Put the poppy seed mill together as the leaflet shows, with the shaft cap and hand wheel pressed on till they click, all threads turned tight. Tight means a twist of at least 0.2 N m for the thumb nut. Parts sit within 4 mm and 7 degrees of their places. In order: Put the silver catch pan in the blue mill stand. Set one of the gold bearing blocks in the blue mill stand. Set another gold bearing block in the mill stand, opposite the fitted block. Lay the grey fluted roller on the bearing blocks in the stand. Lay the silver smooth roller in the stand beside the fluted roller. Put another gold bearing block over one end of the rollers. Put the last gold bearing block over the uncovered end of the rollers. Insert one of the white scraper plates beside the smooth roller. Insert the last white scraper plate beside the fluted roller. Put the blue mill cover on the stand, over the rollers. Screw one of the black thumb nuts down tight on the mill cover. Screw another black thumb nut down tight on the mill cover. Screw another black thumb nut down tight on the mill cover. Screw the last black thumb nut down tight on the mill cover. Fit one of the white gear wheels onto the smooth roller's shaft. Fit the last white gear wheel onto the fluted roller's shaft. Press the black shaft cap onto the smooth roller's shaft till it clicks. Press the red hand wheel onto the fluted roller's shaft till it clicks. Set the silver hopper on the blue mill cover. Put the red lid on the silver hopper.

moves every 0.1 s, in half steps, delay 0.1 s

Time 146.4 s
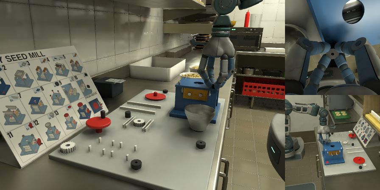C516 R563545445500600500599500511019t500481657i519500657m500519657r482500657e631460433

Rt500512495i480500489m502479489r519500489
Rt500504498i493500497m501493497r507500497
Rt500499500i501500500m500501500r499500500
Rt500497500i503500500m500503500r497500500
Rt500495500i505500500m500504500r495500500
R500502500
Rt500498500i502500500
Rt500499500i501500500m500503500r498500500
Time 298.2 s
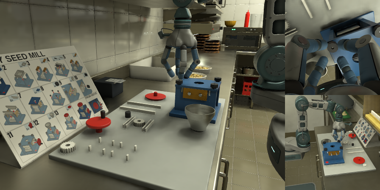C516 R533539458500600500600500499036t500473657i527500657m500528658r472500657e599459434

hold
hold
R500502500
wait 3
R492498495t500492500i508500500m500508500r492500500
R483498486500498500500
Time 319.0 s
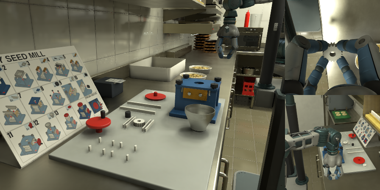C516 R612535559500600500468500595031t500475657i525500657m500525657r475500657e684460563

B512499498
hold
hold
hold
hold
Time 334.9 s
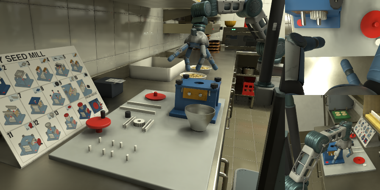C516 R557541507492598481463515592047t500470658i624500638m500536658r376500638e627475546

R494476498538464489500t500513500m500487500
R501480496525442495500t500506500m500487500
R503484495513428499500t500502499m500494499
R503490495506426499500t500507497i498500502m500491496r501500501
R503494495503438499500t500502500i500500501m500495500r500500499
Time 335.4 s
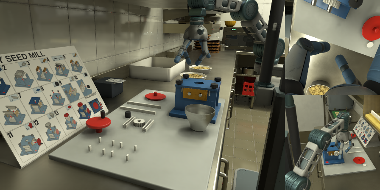C516 R557536507500600500422500563021t500481657i624500638m500521657r376500638e619479538

R505496496500458500500t500505498i498500502m500491497r501500501
R503498499500478500500t500509495i494500505m500484492r504500504
R500500500500492500500t500499501i501500499m500501501r499500500
Rt500501500i499500501m500497499r502500501
R500500500500500500500t500503499i495500504m500494498r503500502
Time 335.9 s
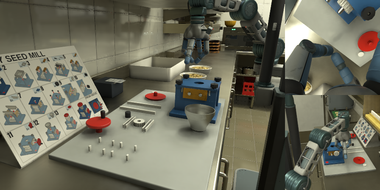C516 R557535506500600500411500546004t500488655i621500640m500511654r378500640e619479537

Rt500496502i502500498m500505503r498500498
B497500500
B490500501
B479500501
B468500502
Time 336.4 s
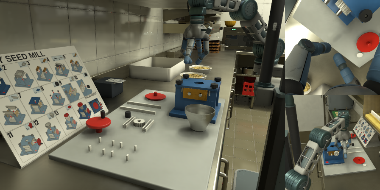C516 R556535504500600500411500546014t500483657i623500638m500516657r376500638e618479536

B458500503
B449500503
B443500503
B439500504
B436500504
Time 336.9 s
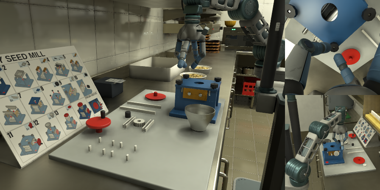C516 R543535474500600500410500544015t500483658i624500638m500517657r376500638e604479506

B435500504
R501500498 B437500504
B441500504
B446500504
B454500503
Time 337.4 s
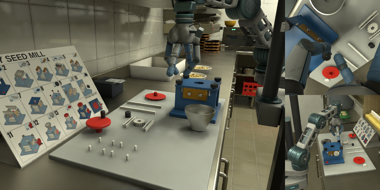C516 R530535442500600500410500543015t500483658i624500638m500517657r376500638e591479474

B463500502
B473500501
B484500501
hold
hold
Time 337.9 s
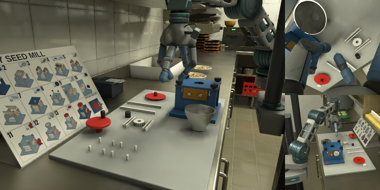C516 R525535429500600500410500543015t500483658i624500638m500517657r376500638e585479462

R495506504500510500500 B500500500
R484514502500522500500
R469526504500540500500
R457538510500560500500
R444550513500576500500
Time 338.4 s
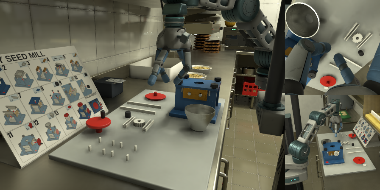C516 R519541430500600500425500567015t500483658i624500638m500517657r376500638e581484461

R436556513499586502500
R434558514501592503500
R432558516502592501500
R439552513502582501500
R449542509501570503500e460554488
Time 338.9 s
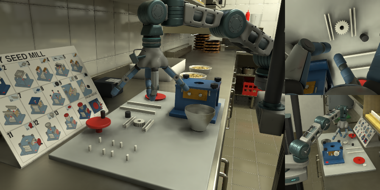C516 R502556434501600500496500600015t500483658i624500638m500517657r376500638e570498457

R464530508501550503500e469542496
R475518505501530503500
R487508501501514503500
R497502501
hold
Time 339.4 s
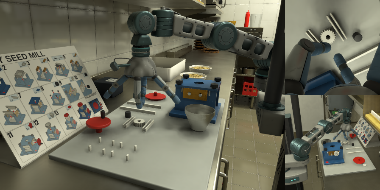C516 R497561436500600500523500597015t500483658i624500638m500517657r376500638e565506456

hold
hold
hold
R501498498
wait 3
R500510500
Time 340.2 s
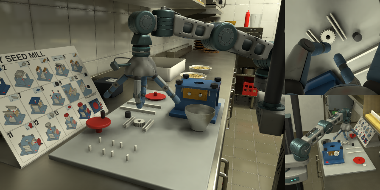C516 R497560435500600500522500597015t500483658i624500638m500517657r376500638e565506456

R500522500
R502540501
R502550501
R500546500
R500532500
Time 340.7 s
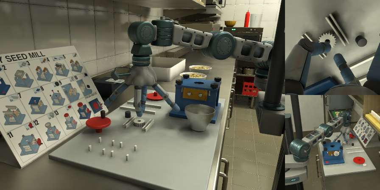C516 R497569436500600500522500598015t500483658i624500638m500517657r376500638e565514457

R500520500
R501510503
R504506512
R510500521
R513500528
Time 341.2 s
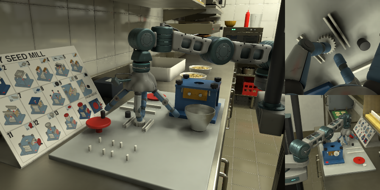C516 R497573437500600500522500597016t500483658i624500638m500517657r376500638e565518458

R513500528
R511500527
R510500528
R510500528
R512500525
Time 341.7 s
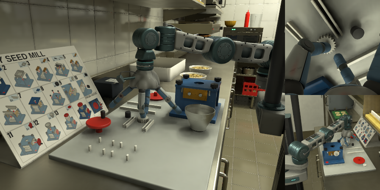C516 R500573444500600500522500597016t500482658i624500638m500517657r376500638e568518464

R509500515
hold
R500490500t500500499
R500476500
R500456500
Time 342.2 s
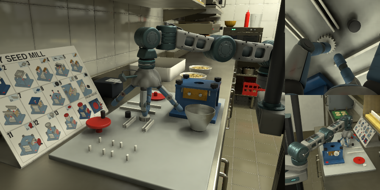C516 R502572447500600500522500598016t500483657i624500638m500517657r376500638e570517467

R500444500
R500460500t500500501
hold
hold
hold
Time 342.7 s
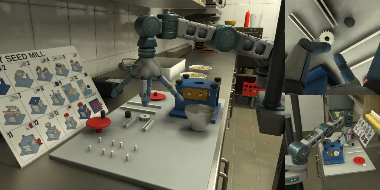C516 R502563447500600500522500597016t500482658i624500638m500517657r376500638e570508466

Rm500501500
Rt500489504i496500504m500511504r504500504
Rt500465508i487500511m500536508r514500511
Rt500448505i476500516m500559504r524500516
Rt500447499i474500516m500562498r526500516
Rt500458493i480500510m500548492r520500510
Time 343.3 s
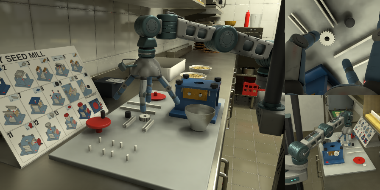C516 R502563447500600500522500597115t500434665i604500653m500567664r396500652e570508466

Rt500473493i489500505m500526493r511500505
hold
hold
R499498494500508500500t500505499i493500500m500495499r507500500
R499498490500516500500t500511500i488500500m500488500r513500501
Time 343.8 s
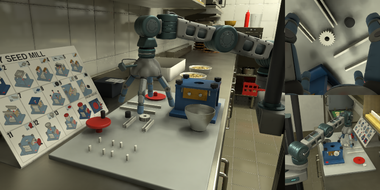C516 R502563447500600500524500597160t500408658i592500658m500592658r407500657e570508466

R498498484500524500500t500511500i488500500r513500500
R498500482500528500500t500511500i489500500m500489500r512500500
R498500482500526500500t500511500i489500500m500489500r511500500e495488490
R500498486500520500500t500511500i489500500m500489500r511500500
R499498494500512500500t500511500i489500500m500489500r511500500
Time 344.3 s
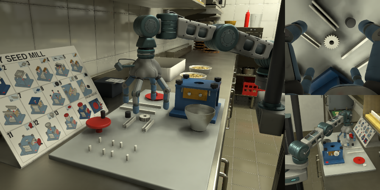C516 R501563443500600500544500590131t500425658i576500658m500575658r425500658e570507463

Rt500511500i489500500m500489500r511500500
Rt500511500i489500500m500489500r511500500
Rt500511500i489500500m500489500r511500500
Rt500511500i489500500m500489500r511500500
Rt500512500i488500500m500489500r512500500
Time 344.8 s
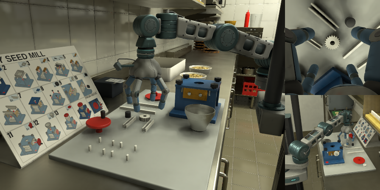C516 R501563442500600500547500588095t500444658i559500658m500558658r442500658e569507462

Rt500512500i488500500m500488500r512500500
Rt500512500i488500500m500488500r512500500
Rt500513500i488500500m500487500r512500500
Rt500506500i487500500m500487500r512500500
Rt500506500i494500500m500494500r506500500
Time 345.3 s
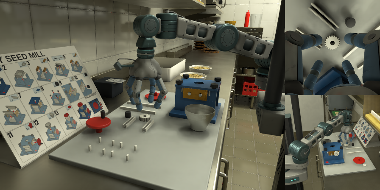C516 R501563442500600500547500589060t500462658i542500658m500541658r459500658e569507462

Ri494500500m500495500r505500500
Rt500505499i496500499m500495499r505500499
Rt500501500i497500500m500498500r502500500
hold
R501504498t500499500
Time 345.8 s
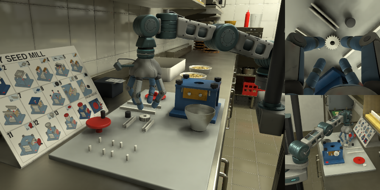C516 R501563442500600500547500589051t500466658i536500658m500535658r465500657e569507462

R503512499
R502524501
R501538503
R500546500
R501544498
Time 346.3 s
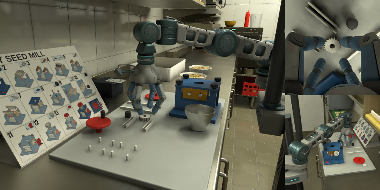C516 R501569442500600500547500589052t500465657i535500658m500535658r464500658e569512463

R500532500
R500520500
R500510500
hold
hold
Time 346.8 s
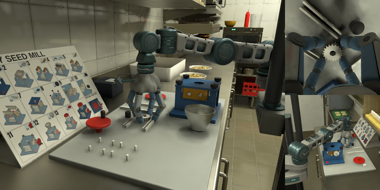C516 R501575442500600500547500589052t500465657i535500658m500535658r464500658e569519463

hold
hold
hold
hold
hold
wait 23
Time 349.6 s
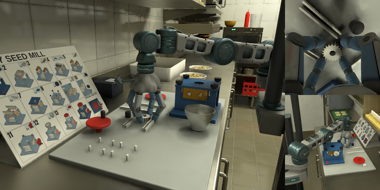C516 R501575442500600500547500589052t500465657i535500658m500536658r464500658e569519463

hold
hold
hold
hold
hold
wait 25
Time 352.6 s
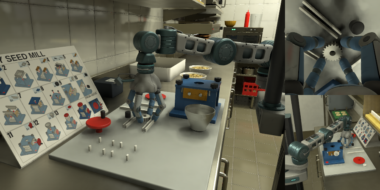C516 R501575442500600500547500589052t500465657i535500658m500536658r464500658e569519463

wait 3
Rt500505500i494500500m500494500r506500500
hold
Rt500505500m500494500r506500500
Rt500505500i494500500m500494500r506500500
Rt500505500i494500500m500494500r506500500
Rt500505500i494500500m500494500r506500500
